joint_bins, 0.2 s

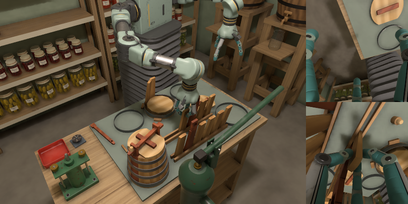R joints 88 40 -94 62 -120 107 -2, 595 -355 152, -8 2 -100, -98 18 8, 16, tips 0 -17 147, 14 9 147, -13 8 147. L joints 98 13 -86 79 -124 119 -64, 544 27 276, 0 0 -100, 0 -100 0, 142, tips 0 82 147, 71 -41 147, -71 -41 147. Torso joints 406. Base. Camera 1027 -977 856, -54 53 -65, 72 69 -4

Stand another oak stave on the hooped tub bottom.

128 128 128 128 128 128 128 4 128 133 125 121 124 123 136 123 123 128 128 128 128 128 128 128 255 128 128 128 128 128 128 128 128 128 128 128 128 128
